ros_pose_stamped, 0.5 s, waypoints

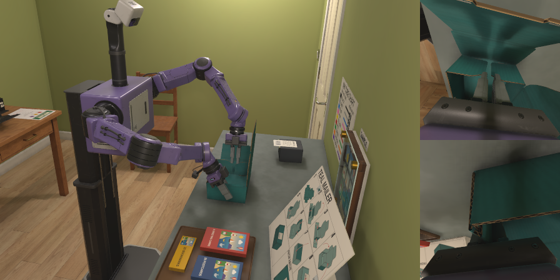R 534 -117 31, 54 0 -84, -1 100 0, 14. L 527 99 77, 2 -26 -96, 100 2 2, 15. Base. Camera 694 -1317 795, -18 90 -40, 98 21 2
right_pose: {position: {x: 0.5344, y: -0.1165, z: 0.0305}, orientation: {x: -0.003, y: 0.960, z: 0.000, w: 0.281}}
right_gripper: {position: 0.0144}
left_pose: {position: {x: 0.5268, y: 0.0994, z: 0.0768}, orientation: {x: 0.694, y: 0.707, z: -0.088, w: 0.100}}
left_gripper: {position: 0.0148}
base: {forward: 0.0000, left: 0.0000, turn_left: 0.000}

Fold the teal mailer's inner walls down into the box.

right_pose: {position: {x: 0.5366, y: -0.1187, z: 0.0102}, orientation: {x: -0.003, y: 0.961, z: -0.001, w: 0.276}}
right_gripper: {position: 0.0298}
left_pose: {position: {x: 0.5282, y: 0.0995, z: 0.0681}, orientation: {x: 0.692, y: 0.710, z: -0.093, w: 0.095}}
left_gripper: {position: 0.0068}
base: {forward: -0.0002, left: 0.0000, turn_left: 0.000}
